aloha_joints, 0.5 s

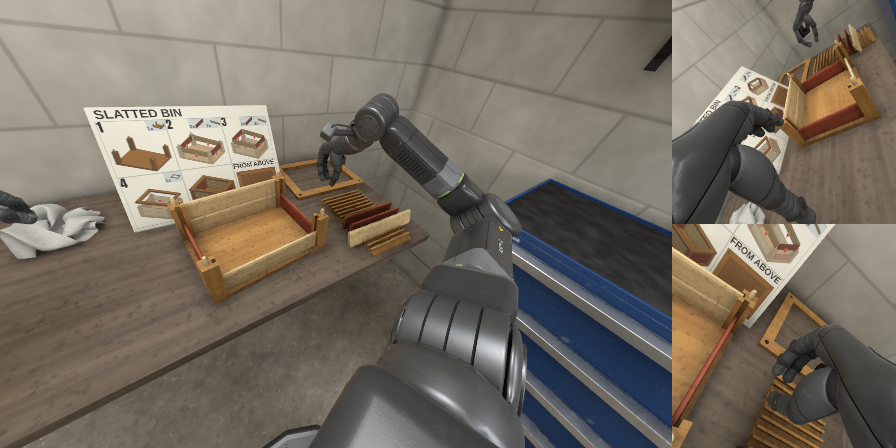R joints -16 81 51 108 72 -83 27, 432 -533 160, 2 0 -100, 95 -31 2, 16, tips 15 31 125, 24 62 125, 6 62 125, -10 40 66, -21 39 59. L joints 88 21 -45 69 105 -82 -44, 578 21 213, 1 -35 -94, -2 94 -35, 96, tips 15 12 123, 21 -106 124, 4 -106 125, -13 -107 122, -28 -104 102. Torso joints 184. Base. Head -54 36. Camera 125 -74 474, 37 -66 -65, -80 -58 13
[1.533, 0.365, -0.791, 1.201, 1.831, -1.424, -0.761, 1.00, 0.015, 0.012, 0.123, 0.021, -0.106, 0.124, 0.004, -0.106, 0.125, -0.013, -0.107, 0.122, -0.028, -0.104, 0.102, -0.273, 1.421, 0.884, 1.876, 1.254, -1.442, 0.477, 0.17, 0.015, 0.031, 0.125, 0.024, 0.062, 0.125, 0.006, 0.062, 0.125, -0.010, 0.040, 0.066, -0.021, 0.039, 0.059, 0.184, 0.000, 0.000, 0.000, -0.951, 0.620]

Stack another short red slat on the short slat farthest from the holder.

[1.530, 0.364, -0.792, 1.198, 1.831, -1.424, -0.764, 1.00, 0.015, 0.012, 0.123, 0.021, -0.106, 0.124, 0.004, -0.106, 0.125, -0.013, -0.107, 0.122, -0.028, -0.104, 0.102, -0.264, 1.137, 1.088, 1.827, 1.156, -1.598, 0.141, 0.17, 0.015, 0.031, 0.125, 0.024, 0.062, 0.125, 0.006, 0.062, 0.125, -0.010, 0.040, 0.066, -0.021, 0.039, 0.059, 0.185, 0.000, 0.000, 0.000, -0.949, 0.620]
